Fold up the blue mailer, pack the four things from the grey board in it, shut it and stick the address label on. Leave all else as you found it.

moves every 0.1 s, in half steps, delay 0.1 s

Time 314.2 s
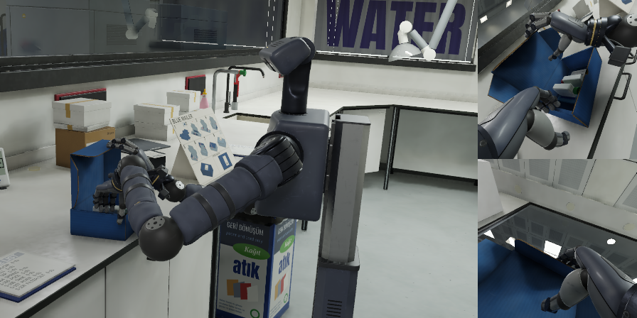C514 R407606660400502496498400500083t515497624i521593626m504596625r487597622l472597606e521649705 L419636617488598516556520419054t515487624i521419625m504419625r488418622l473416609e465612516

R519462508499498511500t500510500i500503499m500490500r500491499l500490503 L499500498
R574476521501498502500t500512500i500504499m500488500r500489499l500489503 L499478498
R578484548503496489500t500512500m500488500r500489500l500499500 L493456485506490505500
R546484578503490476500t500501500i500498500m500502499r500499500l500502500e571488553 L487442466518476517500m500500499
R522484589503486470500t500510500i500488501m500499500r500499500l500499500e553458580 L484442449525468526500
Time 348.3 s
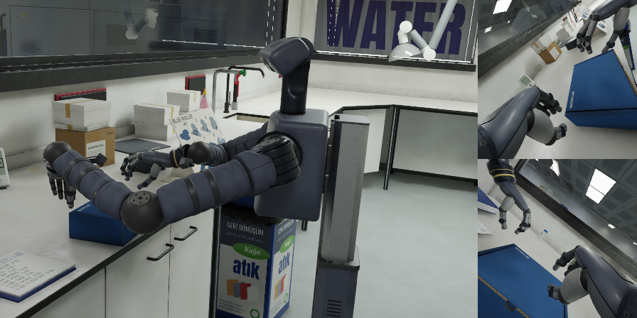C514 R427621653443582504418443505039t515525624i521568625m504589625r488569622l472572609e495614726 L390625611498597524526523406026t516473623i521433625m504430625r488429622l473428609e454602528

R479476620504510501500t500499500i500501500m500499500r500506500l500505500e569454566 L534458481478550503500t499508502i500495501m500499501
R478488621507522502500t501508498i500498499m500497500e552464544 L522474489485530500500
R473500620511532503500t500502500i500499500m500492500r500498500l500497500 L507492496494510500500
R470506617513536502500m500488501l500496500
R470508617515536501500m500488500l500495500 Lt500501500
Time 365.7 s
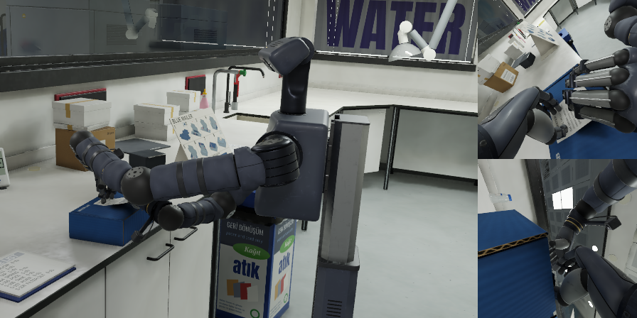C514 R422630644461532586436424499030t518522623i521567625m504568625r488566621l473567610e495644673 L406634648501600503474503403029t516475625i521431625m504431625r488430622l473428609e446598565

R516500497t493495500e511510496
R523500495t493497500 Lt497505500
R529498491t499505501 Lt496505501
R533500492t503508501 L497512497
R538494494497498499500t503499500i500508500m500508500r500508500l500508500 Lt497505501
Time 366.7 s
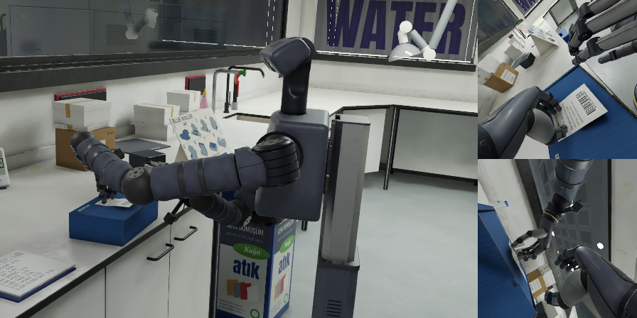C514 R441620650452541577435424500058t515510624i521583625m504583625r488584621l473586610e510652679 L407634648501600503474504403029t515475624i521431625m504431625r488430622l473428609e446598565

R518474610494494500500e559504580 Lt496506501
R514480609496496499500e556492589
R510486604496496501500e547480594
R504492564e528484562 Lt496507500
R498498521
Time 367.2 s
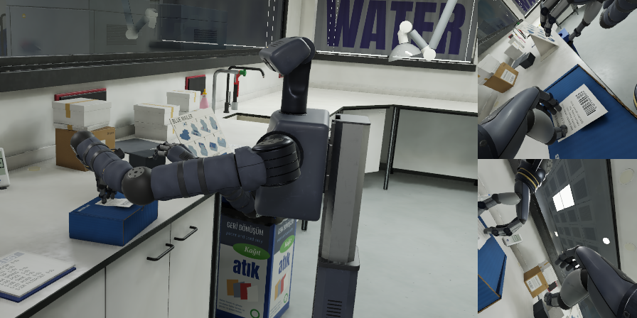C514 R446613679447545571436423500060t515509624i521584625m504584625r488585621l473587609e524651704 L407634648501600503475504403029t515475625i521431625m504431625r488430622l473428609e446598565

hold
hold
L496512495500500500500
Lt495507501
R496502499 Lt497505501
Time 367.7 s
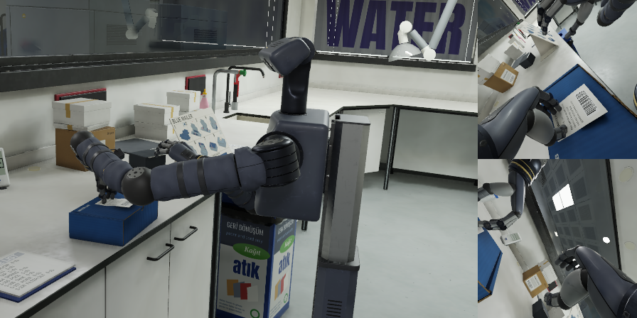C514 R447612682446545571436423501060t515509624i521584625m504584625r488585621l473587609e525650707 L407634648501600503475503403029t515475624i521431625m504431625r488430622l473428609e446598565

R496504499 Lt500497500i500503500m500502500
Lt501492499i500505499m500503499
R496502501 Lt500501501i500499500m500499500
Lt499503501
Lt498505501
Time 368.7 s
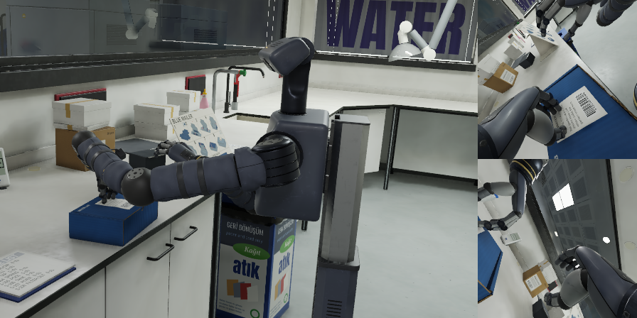C514 R446613682446545571436423501060t515509624i521584625m504584625r488585621l473587609e525650707 L408634648500600503475503403030t511475624i521431625m504430625r488430622l473428609e446599563

L532512488501498497500t506503501e504514467
L532512490t506502501
L532512490t508502501
L533512492t508501501
L533512492t509501501
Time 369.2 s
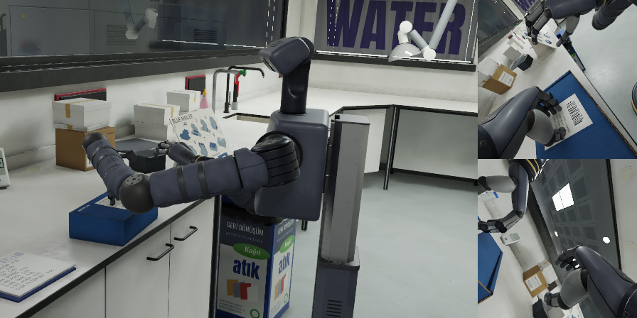C514 R446613682446545571436423501060t515509624i521584625m504584625r488585621l473587609e525650707 L416634646500600504475503403032t511477624i521431625m504430625r488430622l473428609e447601556

L533512492t508500501
L531512492499498498500t508500501
L531512492
L527510493t506500500
L515510495t505500500
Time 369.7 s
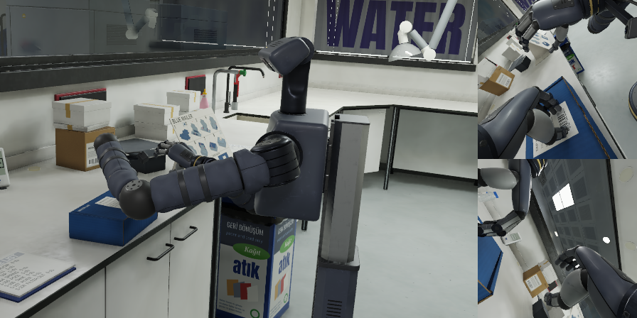C514 R446613682446545571436423501060t515509624i521584625m504584625r488585621l473587609e525650707 L424635645500600503476503403031t516477625i521431625m504430625r488430622l473428609e448603551

Lt504500500
Lt503500500
Lt502500500
hold
L502510499t501500500
L502492499
L502460499t501499500
L496438474504492501500t499508500i500491500m500492500r500491500l500491500
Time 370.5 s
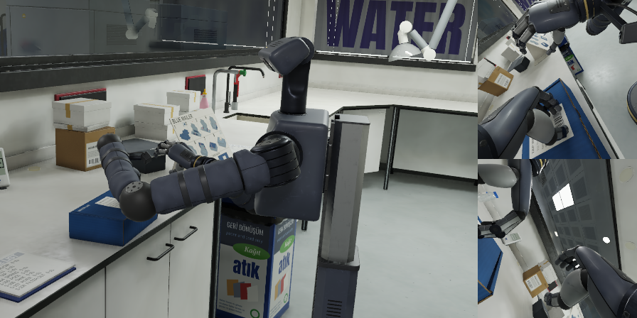C514 R446613682446545571436423501060t515509624i521584625m504584625r488585621l473587609e525650707 L426635644501600503476503403031t517476625i521431625m504430625r488430622l473428609e448603550

L490448428511480501500t498517500i500483500m500483500r500486500l500483500
L482462392515470500500t497518500i500482500m500482500r500485500l500483499e530498383
L478468379516466499500r500488500e544498375
L478470379515466500500e554498380
L482472384515466500500m500499500l500498500e562496390
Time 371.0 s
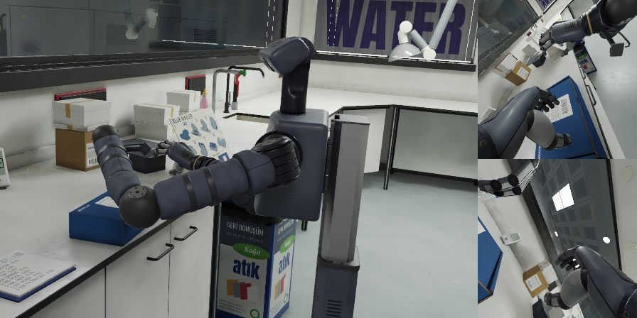C514 R446613682446545571436423500060t515509624i521584625m504584625r488585621l473587609e525650707 L422621624499599513496513401067t515494625i521412626m504412625r488413622l473410609e453600528

L481472387515466500500e568492398
L480470385515466500500e575484405
L485478408510474499500
L494490456504488499500
hold
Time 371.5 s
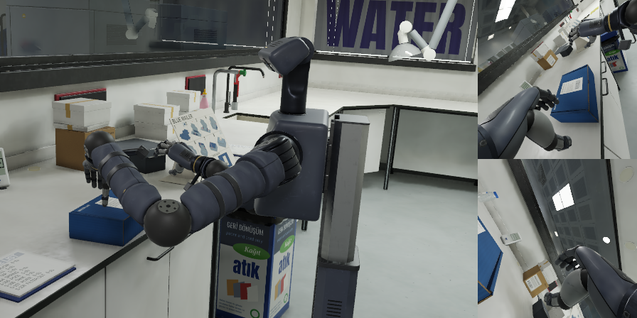C514 R446613682446545571436423500060t515509624i521584625m504584625r488585621l473587609e525650707 L417614595493597525526526407070t515495625i521411625m504411625r488410622l473408608e471598502

hold
L499500503500500500500
hold
L501500497
hold
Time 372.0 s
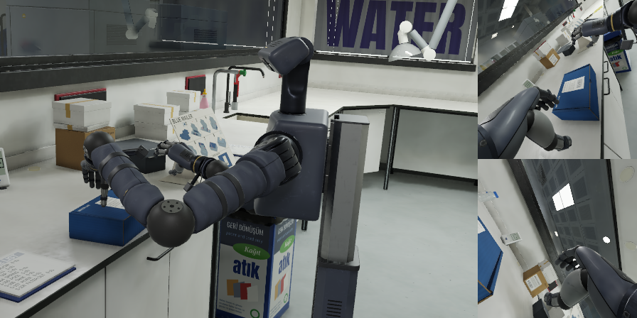C514 R446613682446545571436423501060t515509624i521584625m504584625r488585621l473587609e525650707 L416613594493597525527526407070t515495625i521411625m504411625r488410622l473408608e472597501

hold
hold
hold
hold
hold
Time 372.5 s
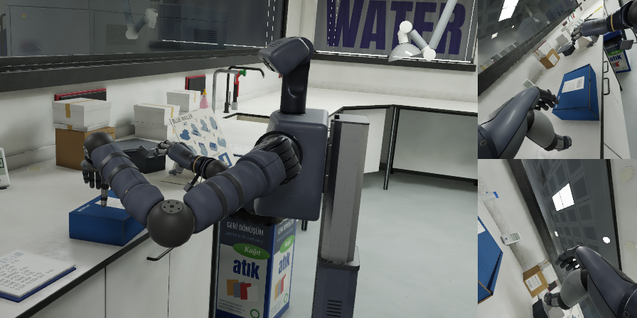C514 R446613682446545571436423501060t515509624i521584625m504584625r488585621l473587609e525650707 L416613594493597525527526407070t515495625i521411625m504411625r488410622l473408608e472597501

R500500500
hold
hold
hold
hold
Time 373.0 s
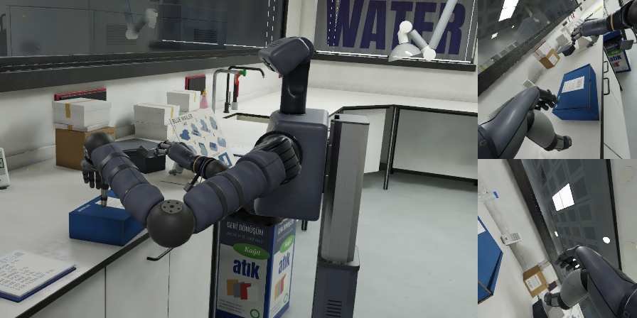C514 R446613682446545571436423501060t515509624i521584625m504584625r488585621l473587609e525650707 L416613594493597525527526407070t515495625i521411625m504411625r488410622l473408608e472597501

hold
hold
hold
hold
hold
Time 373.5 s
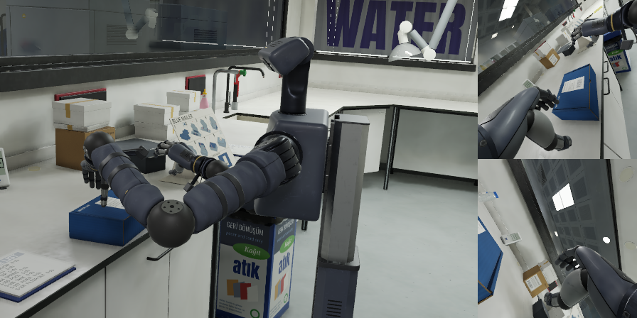C514 R446613682446545571436423501060t515509624i521584625m504584625r488585621l473587609e525650707 L416613594493597525527526407070t515495625i521411625m504411625r488410622l473408608e472597501

done
